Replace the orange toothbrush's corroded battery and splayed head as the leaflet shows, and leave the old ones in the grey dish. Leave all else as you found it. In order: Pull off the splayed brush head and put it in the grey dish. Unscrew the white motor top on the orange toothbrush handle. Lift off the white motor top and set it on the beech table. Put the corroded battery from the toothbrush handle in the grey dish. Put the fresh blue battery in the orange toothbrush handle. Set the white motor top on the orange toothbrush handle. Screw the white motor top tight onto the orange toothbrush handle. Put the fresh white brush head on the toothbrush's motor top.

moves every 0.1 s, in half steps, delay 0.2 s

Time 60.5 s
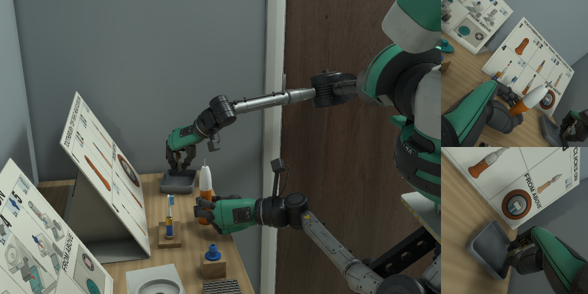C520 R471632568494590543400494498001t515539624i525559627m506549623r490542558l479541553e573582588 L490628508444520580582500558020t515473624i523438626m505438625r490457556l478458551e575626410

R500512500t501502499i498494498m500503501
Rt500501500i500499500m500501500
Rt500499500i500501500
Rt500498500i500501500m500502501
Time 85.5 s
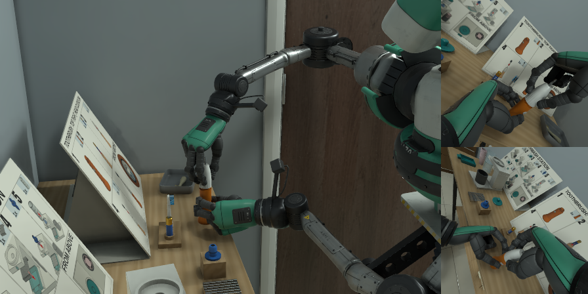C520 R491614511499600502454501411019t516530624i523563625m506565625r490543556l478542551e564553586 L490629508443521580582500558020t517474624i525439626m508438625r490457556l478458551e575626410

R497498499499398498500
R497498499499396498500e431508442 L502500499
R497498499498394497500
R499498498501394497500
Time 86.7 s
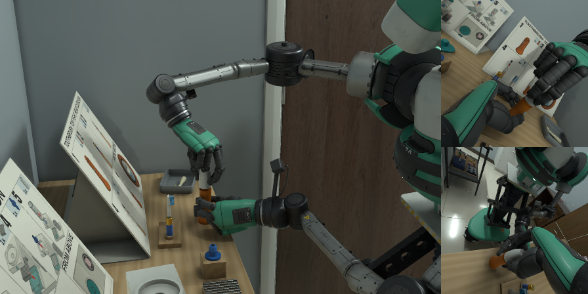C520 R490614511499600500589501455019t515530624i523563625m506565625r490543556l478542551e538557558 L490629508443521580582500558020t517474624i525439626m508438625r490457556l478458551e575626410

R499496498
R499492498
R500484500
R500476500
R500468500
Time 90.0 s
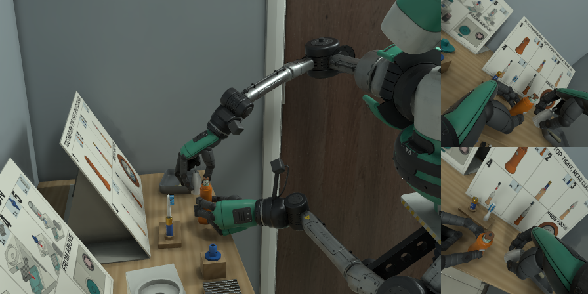C520 R484629529501600502400501497019t514530624i523562625m507565625r490543556l478542551e567559588 L490629508444521580582500558020t517474624i525439626m508438625r490457556l478458551e575627410

R500532500t503520494
R500512500
R500504500500500500500
hold
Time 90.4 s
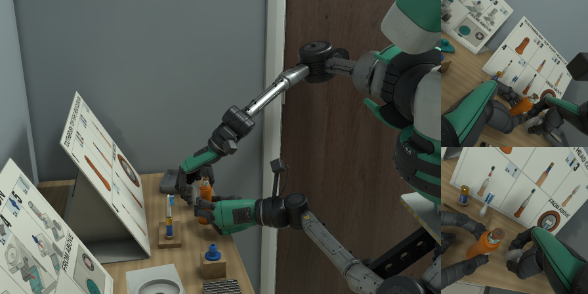C520 R484636529501600503400501502019t515530624i523562625m507565625r490543556l478542551e564562586 L490629508444521580582500558020t517474624i525439626m508438625r490457556l478458551e575627410

hold
Rt501511497i499495498m500495498
Rt499500500i500499500m500499500
Rt500499500i500501500m500501500
Rt500499500i500502500m500502500
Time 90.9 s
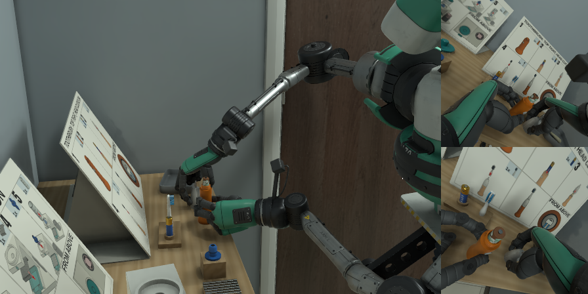C520 R484636529501600503400501502021t515529625i524563625m507565625r490543556l478542551e564562586 L490629508444521580582500558020t517474624i525439626m508438625r490457556l478458551e575627410

Rt500499500i500502500m500502500
Rt500498500i500503500m500503500
Rt500491500i500509500m500508500r500498504l501498502
Rt500489500i500512500m500510500r500499503l501497503 Lt503459481i494525489
Rt500492500m500507500r500498507l500498505
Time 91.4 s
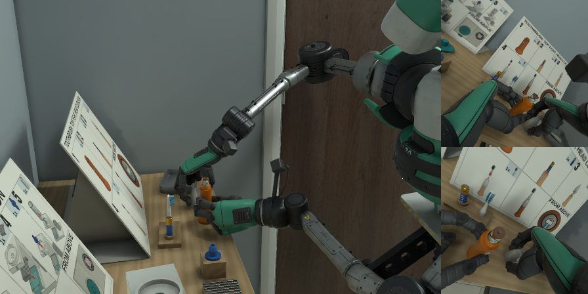C520 R484636529501600503400501502027t515526625i524566625m507569625r490543556l478542551e564562586 L490629508444521580582500558020t517474624i525439626m508438625r490457556l478458551e575627410

Rr500500504
Rr500500504l500500502
Rr500500502l501500502
Rr500500502
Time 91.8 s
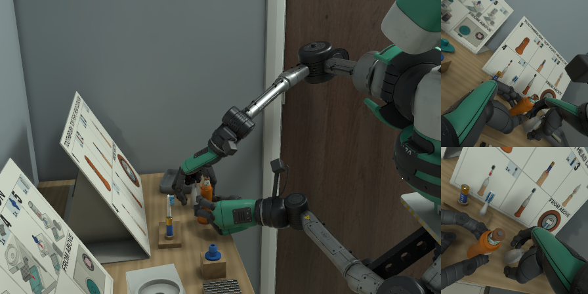C520 R484636529501600503400501502046t515517625i524577625m507577625r490541562l478539556e564562586 L490628508444521580582500558020t516474624i528440626m508438625r490457556l478458551e575627410

Rl501500502
Rr500499501l500500502
Rr500499501 Lt505458481i491525488
Rr500499501
R500476500
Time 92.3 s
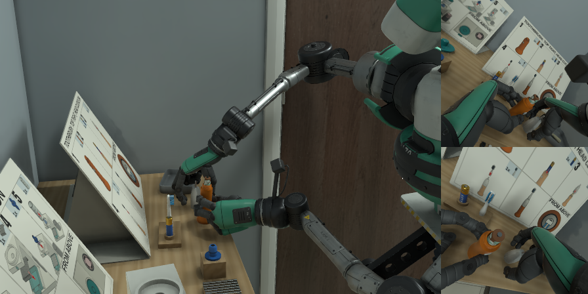C520 R484636529501600503400501502046t515516625i524577625m507577625r490541565l479539559e564562586 L490628508444521580582500558020t516474624i527439626m508438626r490457556l478458551e575627410

R500432500
R502394496500498500500t500506500i500495500m500495500
R505376490500494500500e517466508
R514386467497492499500t500506500i500495500m500495500
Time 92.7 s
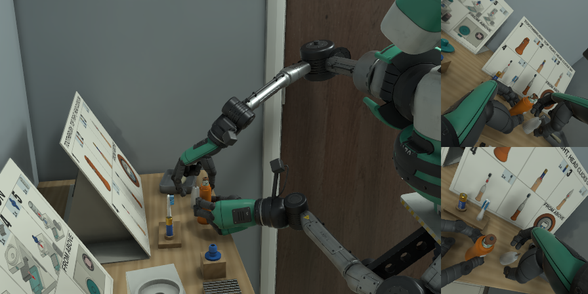C520 R484625528500600503400500502044t515517625i524576625m507576625r490540566l478539559e567559588 L490628508444521580582500558020t516473624i524438626m508438626r490457556l478458551e575627410

R528410429497486499500t500502499i500499500m500499500
R534452413497486499500t500506499i500497500m500497500r500500499l500500499
R529488424497488499500t500501500i500499500m500499500r500500501l501500500
R518508450499492498500t500505499i500498499m500498499r500500499l501500499
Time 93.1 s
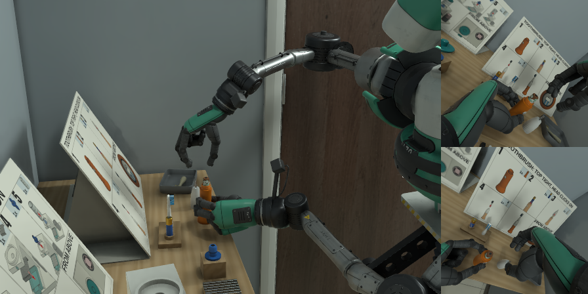C520 R489606515500600501400500493031t515525624i524571625m507571625r490540565l478539559e565554586 L490628508443521580582500558020t516473624i524438626m508438626r490457556l478458551e575626410

R509508477t500498500i500499500m499500500r500500501l500500501
Ri500500501
R500500500m500501501
hold
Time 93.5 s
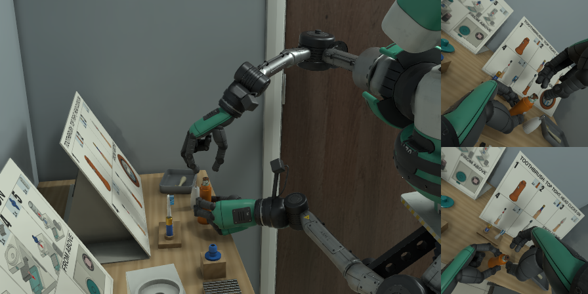C520 R491607510500600501400500490031t515525624i524570625m506570625r490540566l479539560e562553585 L490628508444521580582500558020t516473624i524438626m508438626r490457556l478458551e575626410

R497514499e496498498 Li496525488m498517492
R496540501502500503500e496504498 Le497500499
R497548502
R498528501i500500499
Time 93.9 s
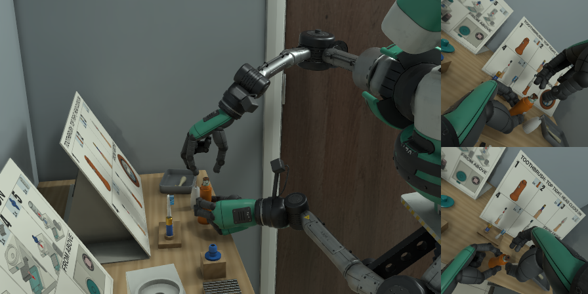C520 R490611510500600501400500490032t515523624i524570626m506571626r490540566l478539560e562554584 L490628508444521580582500558020t517473624i522438626m508438625r490457556l478458551e575627410

R501514502
hold
hold
Rt500502500i500498500m500497499
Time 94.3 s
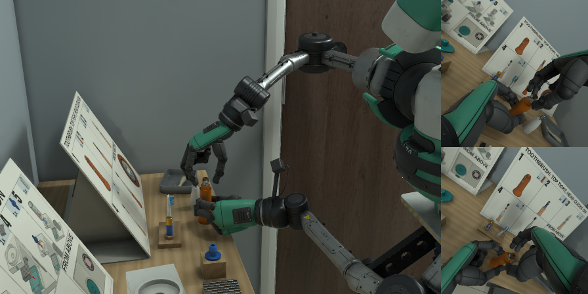C520 R490615511499600502400499490032t515523624i524570625m506571626r490540566l478539560e561555584 L490628508443521580582500558020t517474624i521438626m508438625r490457556l478458551e575626409

Rt500504500i500496500m500494499
Rm500495500 Lt503459481i498524489
Rt500503500i500496500m500496500
Rt500503500i500496500m500496500
Rt500499500i500496500m500495500 Li489521491
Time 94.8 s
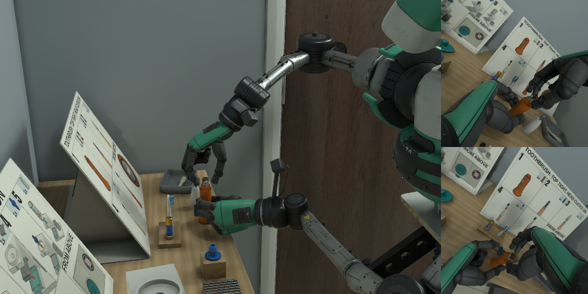C520 R490615511499600502400499490024t515527624i524566625m506566625r490540566l478539560e561555584 L490629508444521580582500558020t517474624i529440625m509438625r490457556l478458551e575626409

Ri500496500m500496500
Ri500496500m500495500
Ri500496500m500495500 Lt505458481i488521490
Ri500496500m500495500
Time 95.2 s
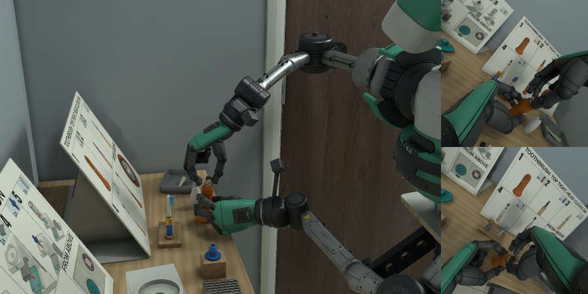C520 R490615511499600501400499490021t515525624i524561625m506560625r490540566l478539560e561555584 L490628508444521580582500558019t516474624i532441625m509438625r490457556l478458551e575626409

Ri500496500m500495500 Lt506458481i488522489
Ri500496500m500495500
Ri500495500m500496500
Ri500495500 Lt507458480i488523489
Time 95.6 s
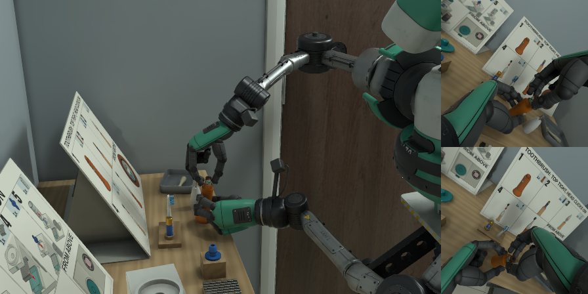C520 R490615511499600502400499490015t515525624i524556625m506554625r490540566l478539560e561555584 L490628508444521580582500558020t516474624i531441625m509438625r490457556l478458551e575626409

Rt500503500i500499500
Rt500507499i499500499m500497498r500500499l501500499
Rt501511498i499498498m499495497r500500497l501500497
Rt501511497i499497498m499493496
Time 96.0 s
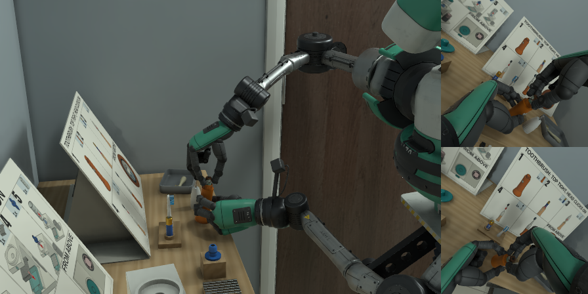C520 R490615510499600502400499490011t515526624i524552625m507553626r490540566l478539560e561555584 L490628508444521580582500558020t516474624i527440626m509438625r490457556l478458551e575626409

Rt501511497i499496499m499491496r500500497l501500497
Rt500508498r500500497l501501497
Rt500506499i500497500m500492497r500500497
Rr500500497l500500498
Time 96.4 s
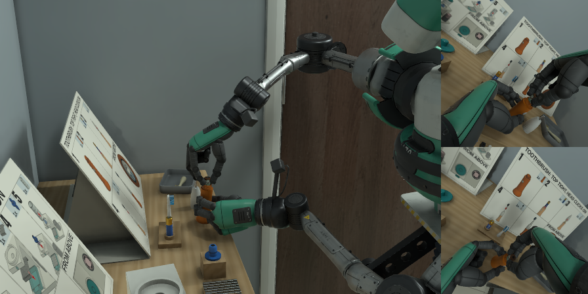C520 R490615511499600502400499490008t515530624i523552625m506554626r490540563l479539556e561555584 L490628508444521580582500558020t517474624i526440626m508438625r490457556l478458551e575626409

Rt500508498m499492496r500500497l500500498
R500500500t501510497i499497498m498491495l500500498
R500494500t501511497r500501498l500501498
R500484500 Lt508458480m497517492
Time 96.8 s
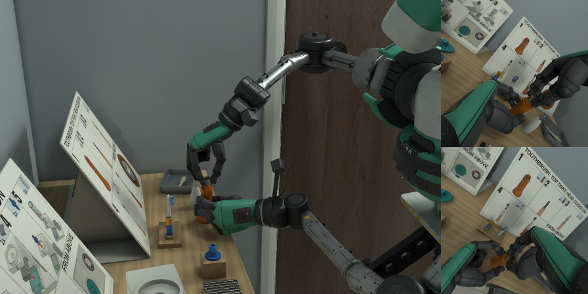C520 R490615511499600502400499490008t515529624i524551625m507553627r490540559l479539553e561555584 L490628508444521580582500558020t517474624i526440626m508438625r490457556l478458551e575626409

R500468500r500501498l500501499
R502458499t501508498i499496499m500495498r499501499l500501499
R502452499t500506499m501496499
R502452499502500499500r499502499
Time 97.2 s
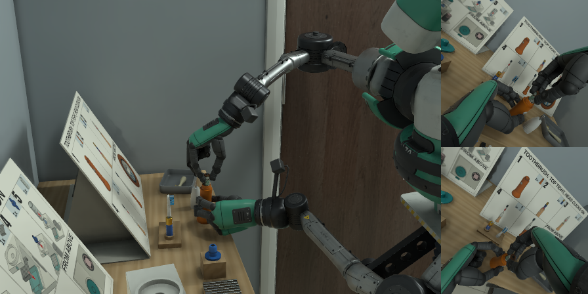C520 R490611511499600501400499490006t516531624i524552624m505550625r490541557l479541552e562553584 L490629508444521580582500558020t518474624i526439626m507439625r490457556l478458551e575626409

R500468500
R500486500t500508498
R500498500
hold
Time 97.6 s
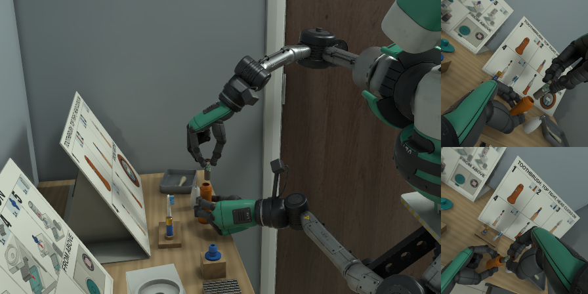C520 R490603510499600502400499490007t515530624i524551625m507551626r490543556l478541551e562552584 L490629508444521580582500558020t519474624i526439626m507439625r490457556l478458551e575626409

R499498506502502499500
R489492534511508498500t500509498l500501500 Lt505458480m498515493
R477488567522514493500e499488498
R468492594530520490500e499486496
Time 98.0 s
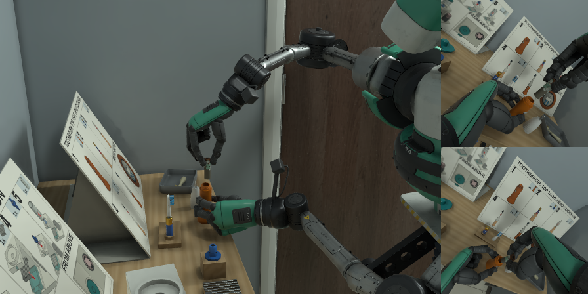C520 R489602513500600505400500492006t515530624i524552625m507551626r490543556l478542551e562551584 L490629508444521580582500558020t518474624i526439626m506439625r490457556l478458551e575626409

R466502606534524490500t500510497i499495498m499495497e496490493
R465514611537524490500t500511497e490496492
R464520609538524492500e486498490
R464528607539522494500t500510497e482500488
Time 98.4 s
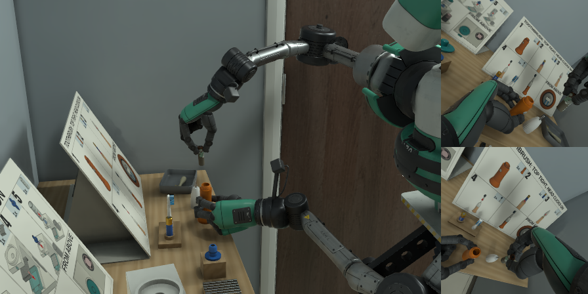C520 R483603535509596526401507509006t515530624i524551625m506551626r490543556l478542551e561550583 L490629508444521580582500558020t518474624i526439626m505439625r490457556l478458551e575626409

R468542604538522497500i498494498e481506486 Lt504458480
R470560593539522498500e474514481
R473572580538520499500e463518472
R482572550532514498500e460520468
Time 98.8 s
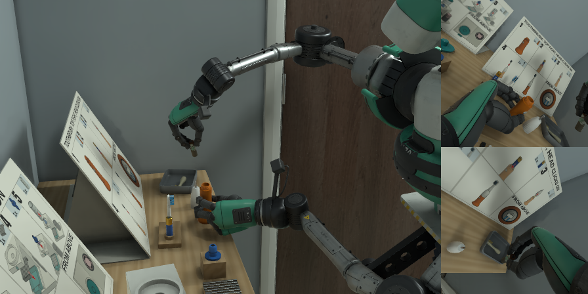C520 R478608554518588545403507524006t515531624i524551625m506551626r489543556l478542551e557551580 L490628508444521580582500558020t518474624i526439626m505439625r490457556l478458551e575626409

R492560524523510499500e467514471
R497536507513504501500e483510485
hold
hold
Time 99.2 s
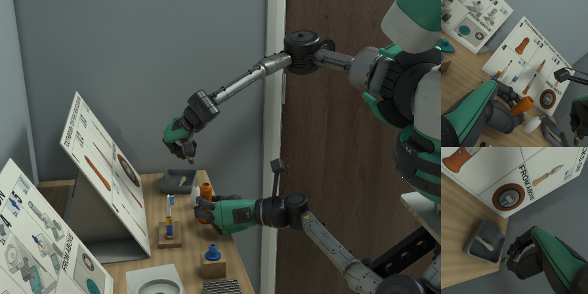C520 R475621564524577559406502535006t515530624i524551625m506551626r489543556l478542551e551554575 L490628508444521580582500558020t518474624i526439626m505439625r490457556l478458551e575626409

Lt503458481i494526488
R500504500
R501520497
R501536497 Li498525488m501516492
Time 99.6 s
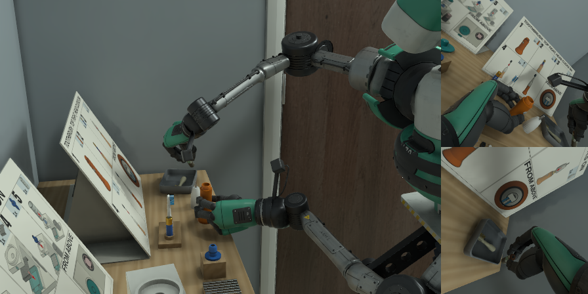C520 R475622564523577560406501534006t515530624i524551625m506551626r489543556l478542551e551554575 L490628508443521580582500558020t517474624i523439626m505439625r490457556l478458551e575626409

R499540498
R500534500
R500520500 Lt502458481i501523490m498514494
R500510500t500508498i498495498m500497498
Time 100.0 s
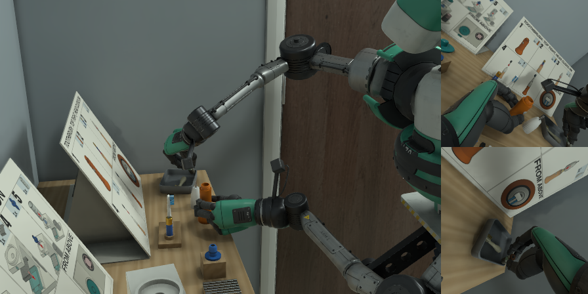C520 R475628564523577560406501535006t515530624i524551625m506551626r490543556l478542551e549557574 L490628508444521580582500558020t517474624i519439625m507439625r490457556l478458551e575626409

R500504500t500503499i499498499m500499499 Li497524489
Rt500499500i500501500m500501500 Li490524488m498517492
Rt500499500i500501500m500501500
Rt500498500i500502500m500502500
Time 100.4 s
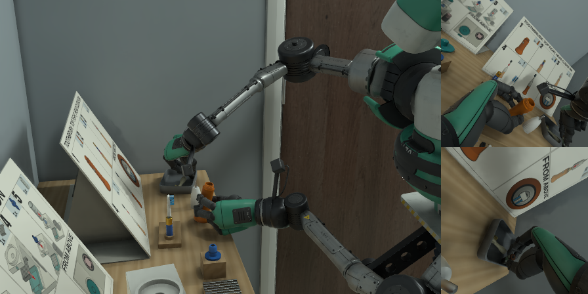C520 R475631564523576560406501534007t515530624i523552625m506551626r490543556l478542551e549558574 L490628508444521580582500558020t515474624i529441625m507438626r490457556l478458551e575626409

Rt500498500i500502500m500502500 Lt506459481i496524489
Rt500495500i500508500m500507500r500499501l500499501
Rt500493500i500513500m500515500r500500503l500500503
Rt500496500r500499504l500499504
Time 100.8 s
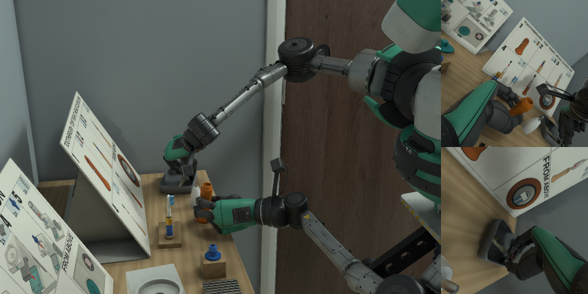C520 R475631564523577560406501534012t515527624i524555625m506554626r490543556l478542551e549558574 L490628508443521580582500558020t515474624i524439626m505438625r490457556l478458551e575626409

Rt500499500m500508499r501497505l501498505
Rt500503500r501497504 Lt504458480i494525488
Rt500504500r500498504
Rl500500502
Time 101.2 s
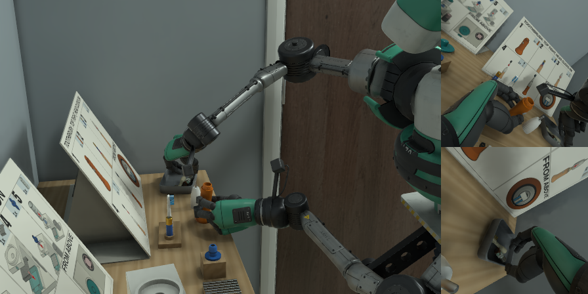C520 R475631564523577560406501534029t515523624i524567625m506568625r490540562l478540557e549558574 L490628508443521580582500558020t516474624i525439626m505438625r490457556l478458551e575626409

Rr500500502
hold
R501492497499500498500t500497500i500503500m500502500r500501501l501500501
R500460488491492497500r500501501l501499501
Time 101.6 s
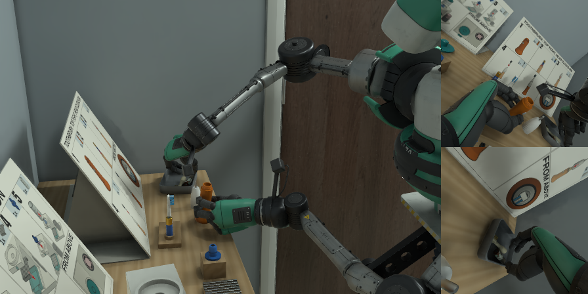C520 R475631564523577560406501534027t515526624i524567625m506568625r490539565l478540558e549558574 L490628508443521580582500558020t515474624i524439626m505438625r490457556l478458551e575626409

R498426475483484492500
R498414446475474490500e525466520
R499426415468466487500e515468509
R498444394466462489500e504476499
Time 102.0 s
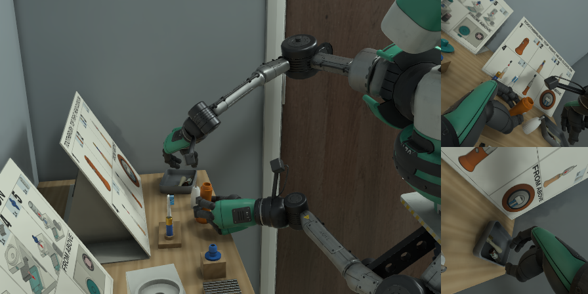C520 R474621560522580555404507527032t515523624i524570625m506570625r490540566l479539559e553553577 L490628508443521580582500558020t515474624i524439626m505438625r490457556l478458551e575626409

R497460385466462489500e495486492
R496474381466460491500e491492489
R496482381467458493500
R496488381466458496500
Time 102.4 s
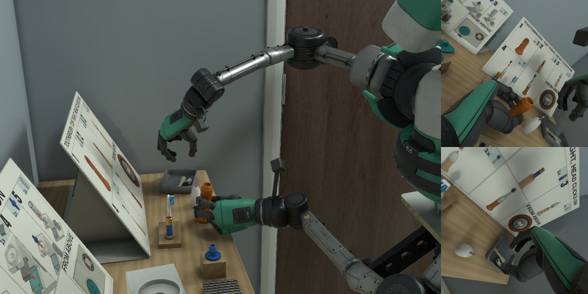C520 R474611538516590540402518498032t515523624i524570625m506570625r490540566l479539559e553550576 L490628508443521580582500558020t515474624i524439626m505438625r490457556l478458551e575626409

R496496381467458497500
R497506378468458499500e479508478
R497514378469456501500
R497526385472456504500
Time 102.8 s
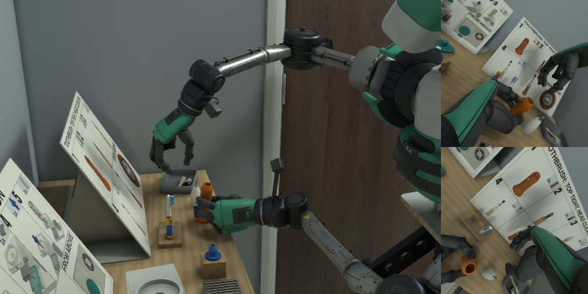C520 R473609513509597523408516465032t515523624i524570625m506570625r490540566l479539559e548551572 L490628508443521580582500558020t515474624i524439626m505438625r490457556l478458551e575626409

R496538395473458506500
R497544426477468505500
R499544455483478504500
R501530483491488504500
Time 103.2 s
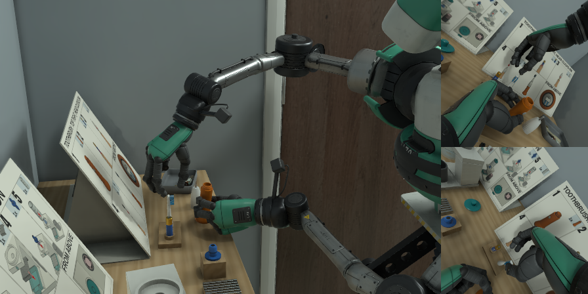C520 R472615489502600506423505437032t515523624i524570625m506570625r490540566l479539559e543557566 L490628508443521580582500558020t515474624i524439626m505438625r490457556l478458551e575626409

hold
R500502500 Lt503459481m500518491
hold
hold
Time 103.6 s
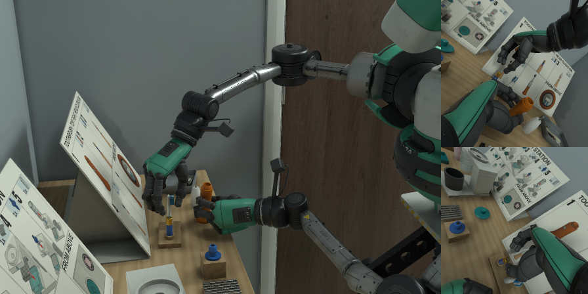C520 R472619485500600500428500431032t515523624i524570625m506570625r490540566l479539559e543560566 L490628508443521580582500558020t515474624i524439626m505438625r490457556l478458551e575626409

hold
R498516504
R497532509e500508500
R498540508e500510500
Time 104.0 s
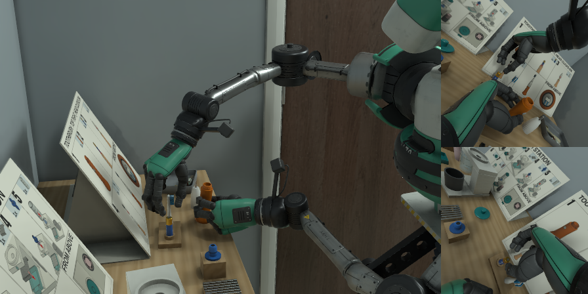C520 R472622486500600500428500431032t515523624i524570625m506570625r490540566l479539559e543560566 L490628508443521580582500558020t515474624i524439626m505438625r490457556l478458551e575626409

R498532504e499508498
R500522500
R500512500
R500506500
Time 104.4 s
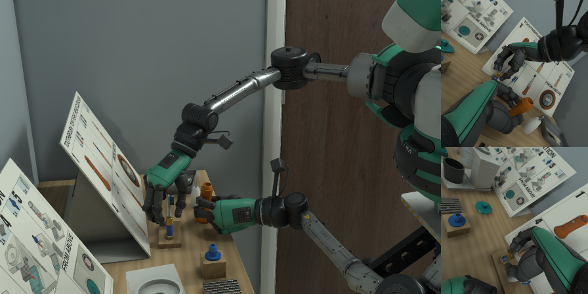C520 R471627487500600500428500431032t515523624i524570625m506570625r490540566l479539559e543562566 L490628508443521580582500558020t515474624i524439626m505438625r490457556l478458551e575626409

hold
hold
Rt500503500i500498500m500498500
Rt500505500i500495500m500496500
hold
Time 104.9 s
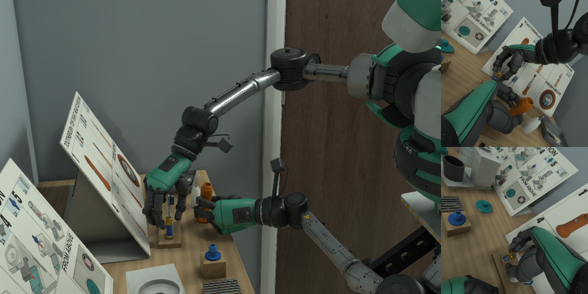C520 R471628486500600500428500431031t515524624i524570625m506569625r490540566l479539559e543562566 L490628508443521580582500558020t515474624i524439626m505438625r490457556l478458551e575626409

Rt500504500i500495500m500496500
Rt500503500i500495500m500496500
Rt500503500i500495500m500496500
Rt500503500i500495500m500496500
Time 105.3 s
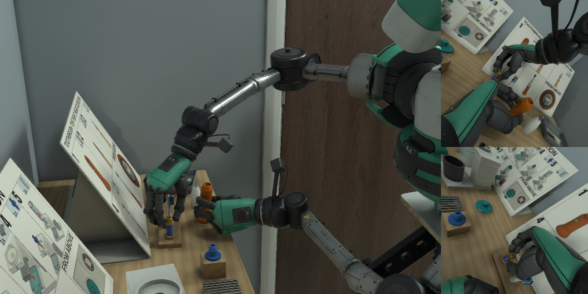C520 R471628486500600500428500431019t515529624i524562625m506564625r490540566l479539559e543562566 L490628508443521580582500558020t515474624i524439626m505438625r490457556l478458551e575626409

Rt500503500i500495500m500496500
Rt500504500i500495500m500496500
Rt500504500i500495500m500496500
Rt500504500i500494500m500496500
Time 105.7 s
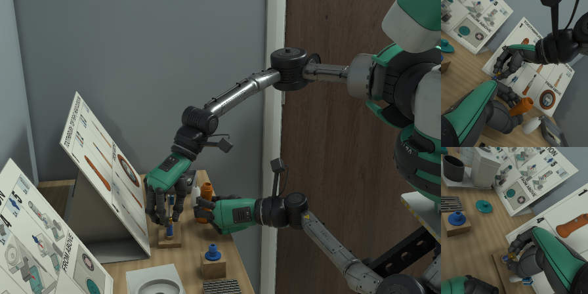C520 R471628486500600500428500431010t515533624i524557626m506559625r490540566l479539559e543562566 L490628508443521580582500558020t515474624i524439626m505438625r490457556l478458551e575626409

Rt500499500i500500499m500495500
Rt500503499i499497499m500499500
Rt501508497i499496498m500499498r500500499l500500499
Rt501511497r500500497l500500497
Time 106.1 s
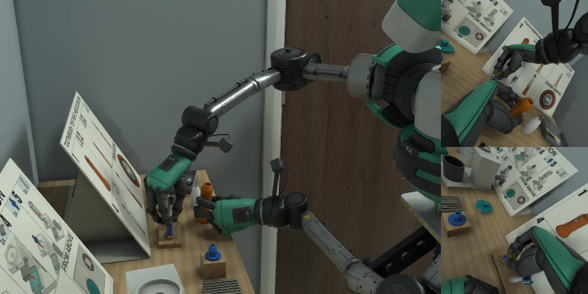C520 R471628486500600500428500431009t515532625i524555625m506556626r490540566l479539559e543562566 L490628508443521580582500558020t515474624i524439626m505438625r490457556l478458551e575626409

Rt501509498m500498499l501500497
Rm499497499r500500497
Ri498495498m499496498r500500497l501501497
hold
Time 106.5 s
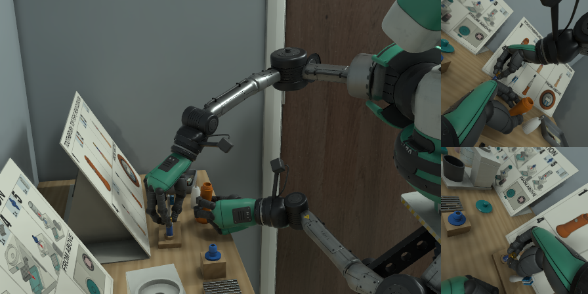C520 R471628486500600500428500431006t515535624i524555626m506557625r490540563l479539557e543562566 L490628508443521580582500558020t515474624i524439626m505438625r490457556l478458551e575626409

Rr500500497l500500498
R500494500t501508497r500500497l500500498
R500488500t501509497m500497499l500500498
R498480501i499494498r499501498l500501498
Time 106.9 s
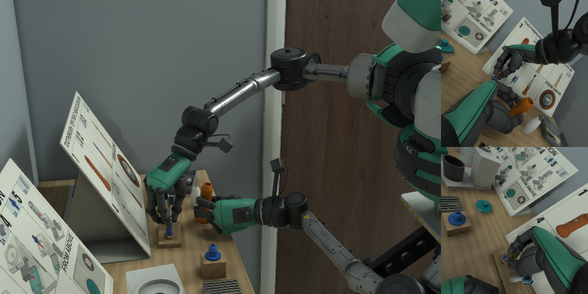C520 R471628486500600500428500431006t515535624i524555625m506557624r491540559l479539554e543562566 L490628508443521580582500558020t515474624i524439626m505438625r490457556l478458551e575626409

R500476500m500496499
R500470500l500501499
R500470500r500501499l500501499
R500478500t502509497
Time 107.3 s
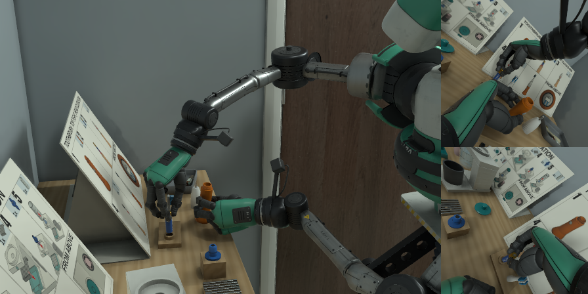C520 R471622487500600500428500431006t515535624i524554625m506557625r490541557l479541552e543561567 L490628508443521580582500558020t515474624i524439626m505438625r490457556l478458551e575626409

hold
Rr500502499
hold
R501494502499502498500m500495498
